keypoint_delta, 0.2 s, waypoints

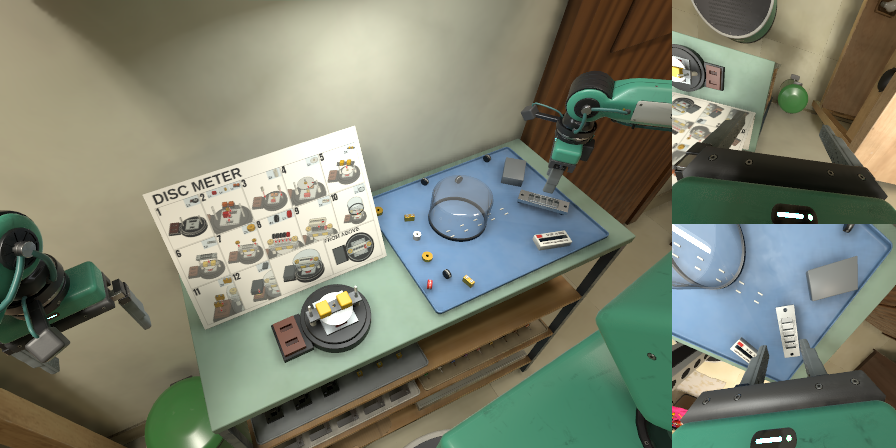R 435 659 656, 0 100 0, 44 0 90, 46. L -352 491 228, 1 100 0, -88 1 -48, 110. Base. Camera 763, -5 76 64, 100 7 0

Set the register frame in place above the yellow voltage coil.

R509538506501500501503500499 L501500500497500500497501500 B500500500
